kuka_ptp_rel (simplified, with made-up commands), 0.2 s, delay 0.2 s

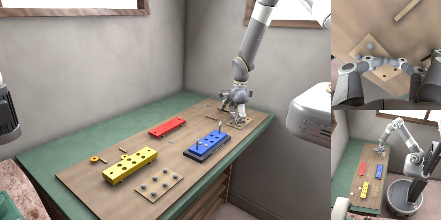R joints 29 50 1 109 -8 24 5, 499 -237 21, 0 0 -100, 79 -61 0, 9, tips 0 -18 157, 30 118 162, 0 14 159, -30 114 166. Torso joints 824. Base. Camera -1 708 516, 67 -62 -40, -68 -73 0

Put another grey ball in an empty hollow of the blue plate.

PTP_REL {A1 -0.91, A2 -4.82, A3 -0.06, A4 2.22, A5 -0.40, A6 3.02, A7 -0.26}
GRIP(0.0)
SET_index({index_x 0.0, index_y -5.6, index_z 3.3})
SET_ring({ring_x 0.0, ring_y -6.4, ring_z 4.2})
